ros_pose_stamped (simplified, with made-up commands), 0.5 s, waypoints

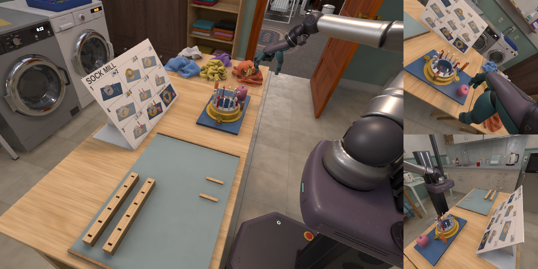R 389 -430 207, 1 -1 -100, 99 11 1, 70, tips 15 4 125, 24 89 125, 6 89 125, -10 40 66, -21 40 59. Base. Camera 286 516 624, 28 -69 -67, -90 -43 7
pose: {position: {x: 0.3887, y: -0.4302, z: 0.2075}, orientation: {x: 0.668, y: 0.744, z: 0.000, w: 0.006}}
gripper: {position: 0.0703}
thumb: {thumb_x: 0.0151, thumb_y: 0.0039, thumb_z: 0.1246}
index: {index_x: 0.0239, index_y: 0.0891, index_z: 0.1254}
middle: {middle_x: 0.0062, middle_y: 0.0894, middle_z: 0.1255}
ring: {ring_x: -0.0100, ring_y: 0.0404, ring_z: 0.0660}
little: {little_x: -0.0212, little_y: 0.0397, little_z: 0.0591}
base: {forward: 0.0000, left: 0.0000, turn_left: 0.000}

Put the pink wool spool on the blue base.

pose: {position: {x: 0.3665, y: -0.4254, z: 0.2095}, orientation: {x: 0.667, y: 0.745, z: 0.001, w: 0.002}}
thumb: {thumb_x: 0.0152, thumb_y: 0.0040, thumb_z: 0.1246}
middle: {middle_x: 0.0062, middle_y: 0.0895, middle_z: 0.1251}
ring: {ring_x: -0.0100, ring_y: 0.0402, ring_z: 0.0661}
little: {little_x: -0.0211, little_y: 0.0392, little_z: 0.0596}
